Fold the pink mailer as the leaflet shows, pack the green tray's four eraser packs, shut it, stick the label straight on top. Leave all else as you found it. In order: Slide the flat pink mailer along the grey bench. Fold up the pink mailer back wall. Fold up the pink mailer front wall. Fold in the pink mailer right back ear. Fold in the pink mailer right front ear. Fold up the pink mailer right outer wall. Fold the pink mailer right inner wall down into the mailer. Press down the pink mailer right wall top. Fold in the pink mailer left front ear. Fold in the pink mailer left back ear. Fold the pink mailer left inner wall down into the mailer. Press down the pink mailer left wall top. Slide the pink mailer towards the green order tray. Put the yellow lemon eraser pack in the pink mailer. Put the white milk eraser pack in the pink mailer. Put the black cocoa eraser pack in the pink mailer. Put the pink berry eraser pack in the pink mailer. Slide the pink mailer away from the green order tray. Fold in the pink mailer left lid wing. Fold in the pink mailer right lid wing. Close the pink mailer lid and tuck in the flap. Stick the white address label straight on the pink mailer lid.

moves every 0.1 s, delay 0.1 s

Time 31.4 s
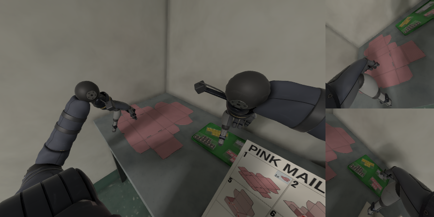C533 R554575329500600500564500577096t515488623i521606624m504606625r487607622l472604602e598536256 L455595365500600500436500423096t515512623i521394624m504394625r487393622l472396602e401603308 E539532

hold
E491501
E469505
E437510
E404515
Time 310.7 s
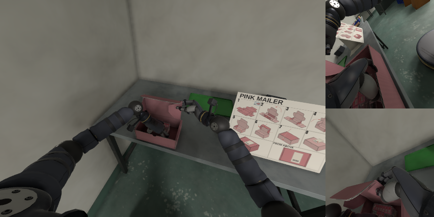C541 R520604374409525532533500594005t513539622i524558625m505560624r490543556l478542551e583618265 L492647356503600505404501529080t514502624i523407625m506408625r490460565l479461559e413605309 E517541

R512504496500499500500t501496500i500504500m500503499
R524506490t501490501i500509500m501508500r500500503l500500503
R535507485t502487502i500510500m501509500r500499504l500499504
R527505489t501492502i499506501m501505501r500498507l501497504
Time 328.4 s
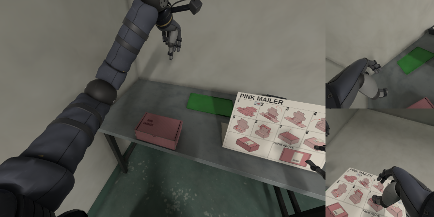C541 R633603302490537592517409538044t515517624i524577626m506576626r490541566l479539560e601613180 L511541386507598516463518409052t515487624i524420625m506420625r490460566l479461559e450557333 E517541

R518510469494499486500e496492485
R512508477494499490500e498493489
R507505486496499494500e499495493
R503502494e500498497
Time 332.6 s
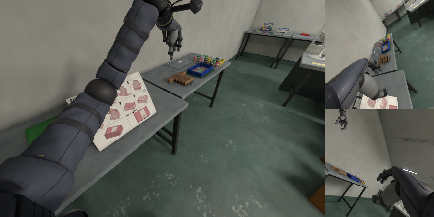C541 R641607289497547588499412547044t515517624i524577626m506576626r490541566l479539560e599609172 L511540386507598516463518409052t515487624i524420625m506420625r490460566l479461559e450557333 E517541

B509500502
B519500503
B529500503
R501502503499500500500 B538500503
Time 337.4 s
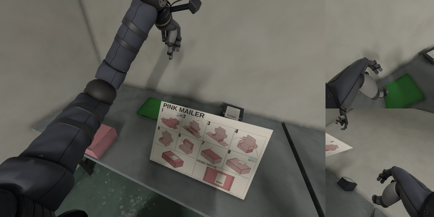C541 R641607289496547588498412547044t515517624i524577626m506576626r490541566l479539560e600609172 L510540385507598516463518409052t515487624i524420625m506420625r490460566l479461559e450557333 E517541

L501500500 B500500529
R501500499 B500500522
R501500499 B500500513
R501500498 L502499500 B500500505
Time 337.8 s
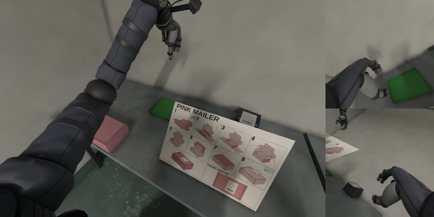C541 R641607289496547588498412547044t515517624i524577626m506576626r490541566l479539560e600609172 L511541385507598516463518409052t515487624i524420625m506420625r490460566l479461559e450557333 E517541

L501499499
hold
hold
hold
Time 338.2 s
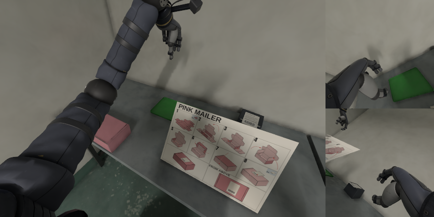C541 R641607289496547588498412547044t515517624i524577626m506576626r490541566l479539560e600609172 L511540385507598516463518409052t515487624i524420625m506420625r490460566l479461559e450557333 E517541

E497500
E481501
E451502
E418502
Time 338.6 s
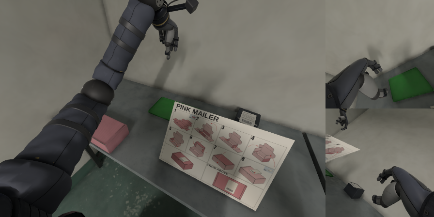C541 R638607294493547588496412547044t515517624i524577626m506576626r490541566l479539560e602609176 L505540386506598517467518407052t515487624i524420625m506420625r490460566l479461559e446557331 E515541

E395502
E390502
E406502
E438502
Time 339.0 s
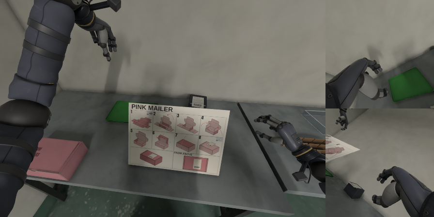C542 R599607346457547577477412541044t515517624i524577626m506576626r490541566l479539560e615609223 L440540374499598518508518402052t515487624i524420625m506420625r490460566l479461559e409557301 E491541

hold
hold
hold
hold
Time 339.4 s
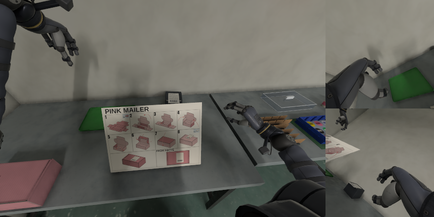C542 R580607360446547570471412537044t515517624i524577626m506576626r490541566l479539560e614609241 L418540363496598517523518404052t515487624i524420625m506420625r490460566l479461559e398557286 E482542

hold
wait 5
R497501503500499501500
R492503507501499502500
R486505512501498504500e498505514
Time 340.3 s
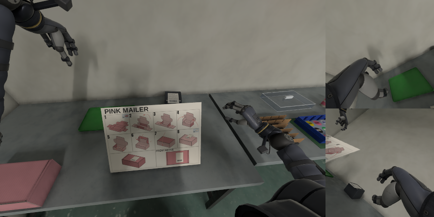C542 R578607361445546569472411537044t515517624i524577626m506576626r490541566l479539560e614609242 L418540363496598517523518404052t515487624i524420625m506420625r490460566l479461559e398557286 E482542

R480506517502497505500e498504521
R476507522502497505500e496505527
R472507525502496506500e494506531
R469508526502496505500e494505534
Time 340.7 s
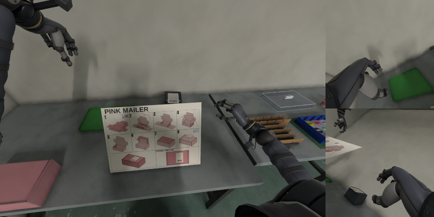C542 R571609368439541568476409534044t515517624i524577626m506576626r490541566l479539560e612611251 L418540363496598517523518404052t515487624i524420625m506420625r490460566l479461559e398557285 E482542

R468508528502497504500e494502536
R468508529501497503500e494499537
R470507528501498501500e494496537
R473507527501499499500e494494535
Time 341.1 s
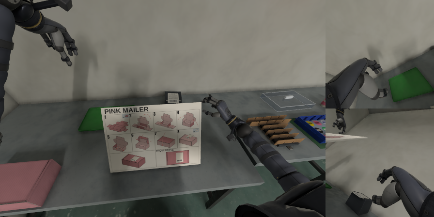C542 R555613381432535565481407530044t515517624i524577626m506576626r490541566l479539560e610612266 L418540363496598517523518404052t515487624i524420625m506420625r490460566l479461559e398557285 E482542

R477506526501500498500e494492532
R482505524501500497500e495491529
R487504521501501497500e496490525
R492503518501502497500e498491520
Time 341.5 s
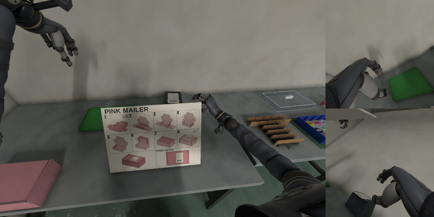C542 R546616392433536565478407528044t515517624i524577626m506576626r490541566l479539560e607609281 L418540363496598517523518404052t515487624i524420625m506420625r490460566l479461559e398557285 E482542

R495503514501502497500e498492515
R497502509501501497500e499494510
R499500505e500496506
hold
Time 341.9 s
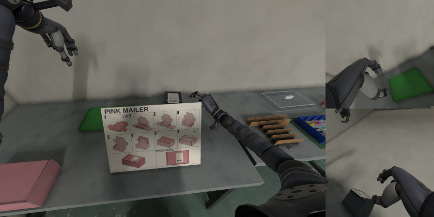C542 R544617398436537567474407527044t515517624i524577626m506576626r490541566l479539560e606606288 L418540363496598517523518404052t515487624i524420625m506420625r490460566l479461559e398557285 E482542

hold
R499500499
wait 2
R499500499
hold
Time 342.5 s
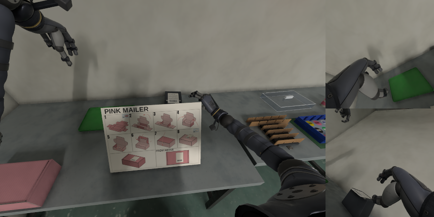C542 R544617398436537567474407527044t515517624i524577626m506576626r490541566l479539560e606606288 L418540363496598517523518404052t515487624i524420625m506420625r490460566l479461559e398557285 E482542

hold
hold
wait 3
R488507505t500501500i500498500m500499500
R476515509i500499500
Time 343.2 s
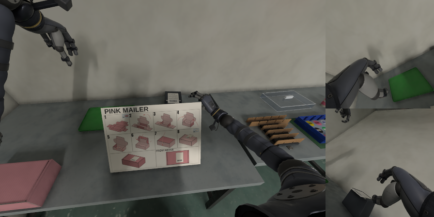C542 R543617398436537567474407527044t515517624i524577626m506576626r490541566l479539560e606606288 L418540363496598517523518404052t515487624i524420625m506420625r490460566l479461559e398557285 E482542

R470518511t500507499i500497499m500497499l500500499
R470518512t500504500i500496500m500496500l500499500
R471518511t500508499i500496499m500496499l500500499
R473516509t500500501i500498500m500498500l500500501
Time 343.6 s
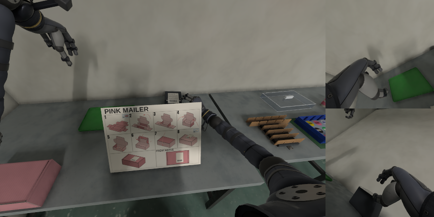C542 R531625403436537567474407527036t515522624i524573625m506573625r490541566l479539559e596611293 L418540363496598517523518404052t515487624i524420625m506420625r490460566l479461559e398557285 E482542

R484510506t500499500
R494503502
R500500500
hold
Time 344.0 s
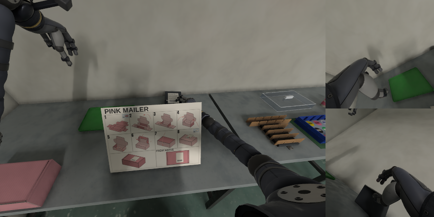C542 R525628405436537567474407527034t515522624i524572625m506572625r490541566l478539560e589614297 L418540363496598517523518404052t515487624i524420625m506420625r490460566l479461559e399557285 E482542

hold
L500500500
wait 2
R492504509
R484509518
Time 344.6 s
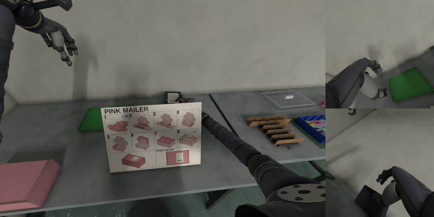C542 R525628405436537567474407527035t515522624i524572625m506572625r490541566l478539560e589614297 L418540363496598517523518404052t515487624i524420625m506420625r490460566l479461559e398557285 E482542

R483508518
R487505513
R494501507
hold
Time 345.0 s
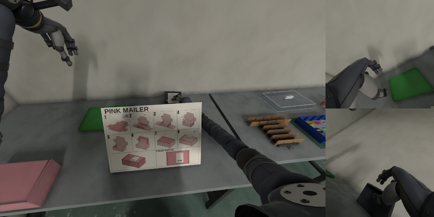C542 R519631412436537567474407527035t515522624i524572625m506572625r490541566l478539560e580613303 L418540363496598517523518404052t515487624i524420625m506420625r490460566l479461559e399557285 E482542

hold
Rt500503500i500497500m500496500
Rt500504500i500496500
Rt500504500m500496500
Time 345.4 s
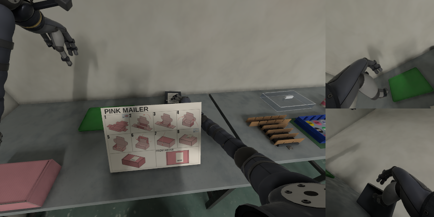C542 R518631413436537567474407527034t515522624i524571625m506571625r490541566l478539560e579613304 L418540363496598517523518404052t515487624i524420625m506420625r490460566l479461559e398557285 E482542

Rt500504500i500496500m500496500
Rt500503500i500496500m500496500
Rt500503500i500496500m500496500
Rt500504500i500496500m500496500
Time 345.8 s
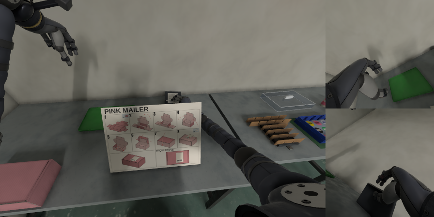C542 R518631413436537567474407527023t515527624i524566625m506565625r490541566l478539560e579613304 L418540363496598517523518404052t515487624i524420625m506420625r490460566l479461559e398557285 E482542

Ri500496500m500496500
Rt500504500i500496500m500496500
Rt500504500i500496500m500496500
Rt500504500i500496500m500495500
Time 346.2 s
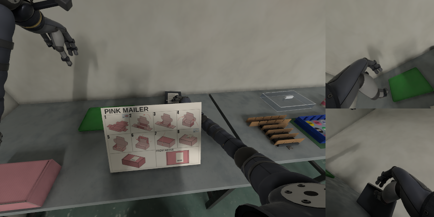C542 R518631413436537567474407527014t515531624i524561625m506560625r490541566l478539560e579613304 L418540363496598517523518404052t515487624i524420625m506420625r490460566l479461559e398557285 E482542

Rt500504500i500496500m500495500
Rt500504500i500496500m500495500
Rt499504500i500495500m500495500
Rt499504500i500495500m500499500
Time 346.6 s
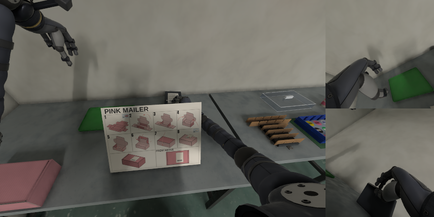C542 R518631413436537567474407527004t516536624i524556625m506555625r490541566l478539560e579613304 L418540363496598517523518404052t515487624i524420625m506420625r490460566l479461559e398557285 E482542

Rt500504500i500495500m500501500
Rt500501499i500499499m500498499l500500499
Rt501508497i499496498m500494497r500500499
R499501500t502516494i498492496m499490496r500500497l501500497
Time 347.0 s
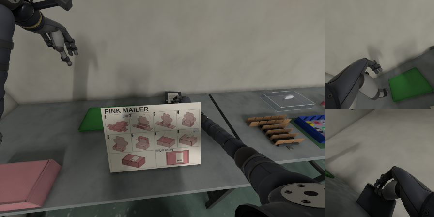C542 R519631413436537567474407527000t515539625i524553626m506555626r490541566l478539560e579613304 L418540363496598517523518404052t515487624i524420625m506420625r490460566l479461559e398557285 E482542

Rt502520492i497489496m499489495
Ri497490496r500500497l501501497
R500500499r500500497l501500497
R500497496l501500498
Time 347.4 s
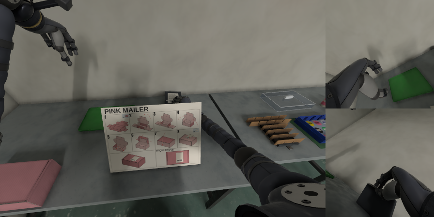C542 R518631413436537567475407527000t515540624i524552625m507553625r490540563l479540557e579613304 L418540363496598517523518404052t515487624i524420625m506420625r490460566l479461559e398557286 E482542

R500492492r500500497l500500498
R500483488
R500474487r500501497l500500498
R500468490
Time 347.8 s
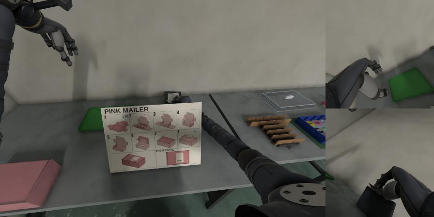C542 R518628410436537567474407527000t515542623i523552625m507552625r490540560l479540554e583614301 L418540363496598517523518404052t515487624i524420625m506420625r490460566l479461559e399557285 E482542

R499466493t503517493r500501498l500501498
R499462494500499500500
R500462495
R500474496r500501499l500501499
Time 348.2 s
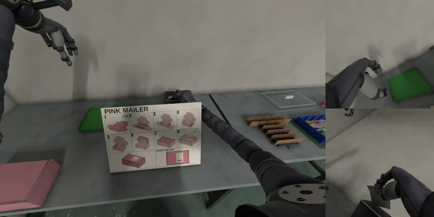C542 R518613406436538567474407527000t515542623i523552625m507552625r490541557l478541552e591611299 L418540363496598517523518404052t515487624i524420625m506420625r490460566l479461559e398557285 E482542

hold
hold
hold
hold
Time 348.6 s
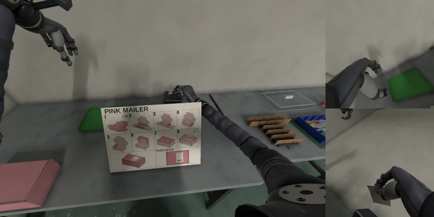C542 R518607405436538567474407527000t515542623i523552625m507552625r490542556l478542551e594608299 L418540363496598517523518404052t515487624i524420625m506420625r490460566l479461559e398557285 E482542

hold
R501499500
R501499501
hold
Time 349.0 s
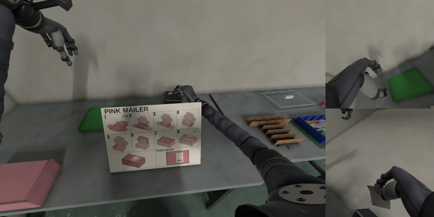C542 R518607405436537567474407527000t515542623i523552625m507552625r490542556l478542551e594608299 L418540363496598517523518404052t515487624i524420625m506420625r490460566l479461559e398557285 E482542

hold
hold
hold
hold
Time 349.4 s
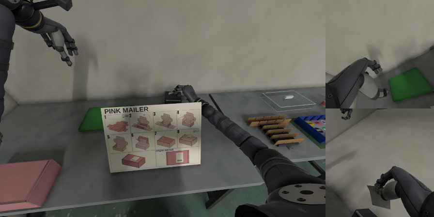C542 R518606406436537567474407527000t515542623i523552625m507552625r490542556l478542551e594608299 L418540363496598517523518404052t515487624i524420625m506420625r490460566l479461559e398557285 E482542

hold
R518497502
R536494503501500500500
R544491499
R541490493
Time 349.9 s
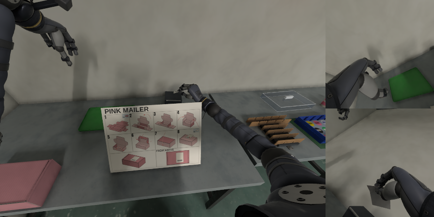C542 R528605406436537567474407526000t515542623i523552625m507552625r490542556l478542551e598605298 L418540363496598517523518404052t515487624i524420625m506420625r490460566l479461559e399557285 E482542

R536487484
R532486474
R526486464
R521487458
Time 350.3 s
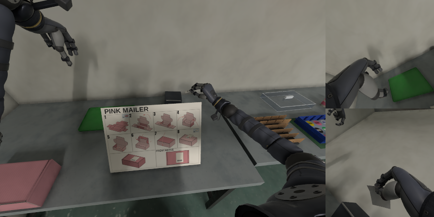C542 R544599398436537567474407526000t515542623i523552625m507552625r490542556l478542551e610599290 L418540363496598517523518404052t515487624i524420625m506420625r490460566l479461559e399557285 E482542

R517487456m498490494r499501499
R515487456
R515488457
R514489459499500500500
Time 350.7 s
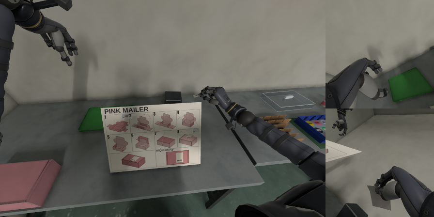C542 R551594379436537567474407526000t514541623i523552625m505552625r490543556l478542551e621593273 L418540363496598517523518404052t515487624i524420625m506420625r490460566l479461559e398557285 E482542

R509493474
R504497491
R501500500
hold
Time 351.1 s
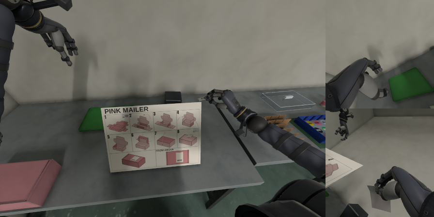C542 R554591370436538567474407527000t514541623i523552625m505552625r490543556l478542551e626589263 L418540363496598517523518404052t515487624i524420625m506420625r490460566l479461559e398557286 E482542

hold
hold
B500500499
B500500493
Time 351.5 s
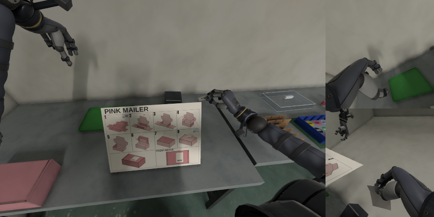C542 R554591370436538567474407527000t514541623i523552625m505552625r490543556l478542551e626589263 L418540363496598517523518404052t515487624i524420625m506420625r490460566l479461559e398557286 E482542

B500500485
B500500476
L502499500 B500500468
R502500500 B501500460
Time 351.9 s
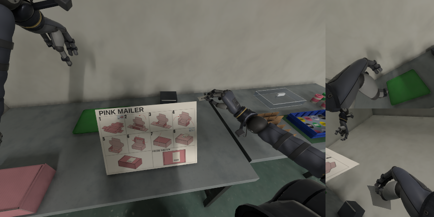C542 R554591370436538567474407527000t514541623i523552625m505552625r490543556l478542551e625589264 L418540363496598517523518404052t515487624i524420625m506420625r490460566l479461559e398557284 E482542

B501500453
R501500500 L501500501 B501500447
Rt503516493m500491495 B500500442
B500500436
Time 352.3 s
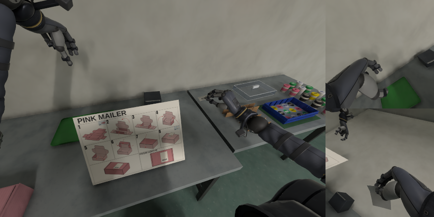C542 R555592370436538567474407527000t514541623i523552625m505552625r490543556l478542551e625589265 L418540363496598517523518404052t515487624i524420625m506420625r490460566l479461559e397556283 E482542

B501500431
L501500500 B501500426
R500500500 B501500423
B501500420
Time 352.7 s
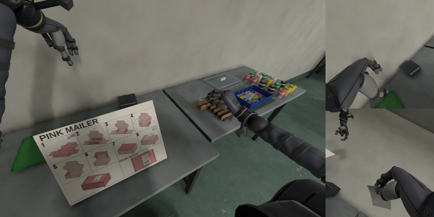C542 R555591370436538567474407527000t514541623i523552625m505551625r490543556l478542551e625589266 L418540364496598517523518404052t515487624i524420625m506420625r490460566l479461559e397556282 E482542

B501500418
R501500499 B501500416
B501500415
B501500416
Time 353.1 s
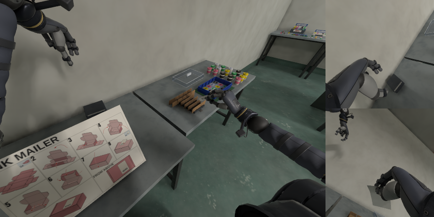C542 R555592370436538567474407527000t514541623i523552625m505551625r490543556l478542551e624589266 L418540364496598517523518404052t515487624i524420625m506420625r490460566l479461559e397556282 E482542

B501500417
B501500419
B501500421
B500500425
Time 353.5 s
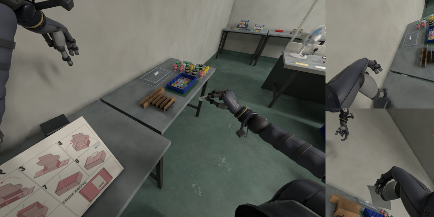C542 R555592370436538567474407527000t514541623i523552625m505551625r490543556l478542551e625589265 L418540364496598517523518404052t515487624i524420625m506420625r490460566l479461559e397556282 E482542

R499499500 B500500429
B501500434
B501500440
R499500500 B501500446
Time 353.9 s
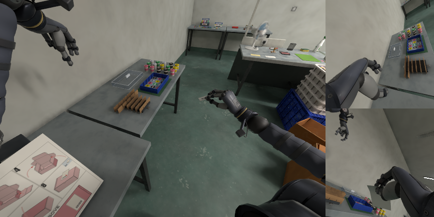C542 R555591370436538567474407527000t514541623i523552625m505551625r490543556l478542551e625589265 L418540364496598517523518404052t515487624i524420625m506420625r490460566l479461559e397556283 E482542

L499500499 B501500452
B501500459
R499500500i498490495 L499500499 B500500466
L498500499 B500500474
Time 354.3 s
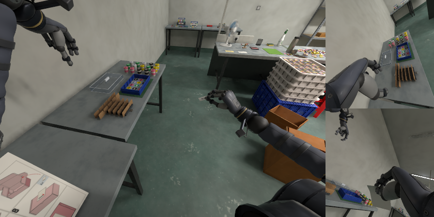C542 R554591370436538567474407527000t514541623i523552625m505551625r490543556l478542551e625589264 L418540363496598517523518404052t515487624i524420625m506420625r490460566l479461559e398557284 E482542

B500500482
R498499500 L498500499 B500500490
B498500497
B492500499
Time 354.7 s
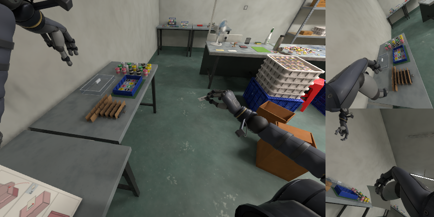C542 R554591370436538567474407527000t514541623i524551624m505552625r490543556l478542551e626589262 L418540363496598517523518404052t515487624i524420625m506420625r490460566l479461559e398557285 E482542

B482500499
B471500497
B462500495
B454500494
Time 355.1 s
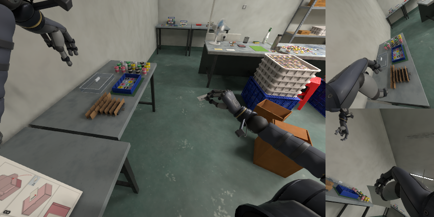C542 R554592370436538567474407527000t514541623i524551624m505552625r490543556l478542551e625589264 L418540363496598517523517404052t515487624i524420625m506420625r490460566l479461559e398557286 E482542

B446500493
B440500493
B436500492
B433501491
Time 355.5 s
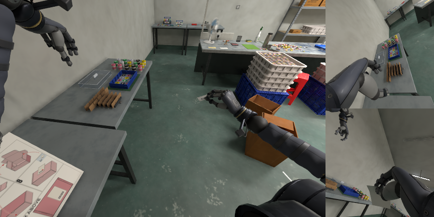C542 R554591370436538567474407527000t514541623i524551624m505552625r490543556l478542551e625589266 L418540363496598517523518404052t515487624i524420625m506420625r490460566l479461559e397557288 E482542

B431501490
B431501492
R500500500 B433500494
B437500493
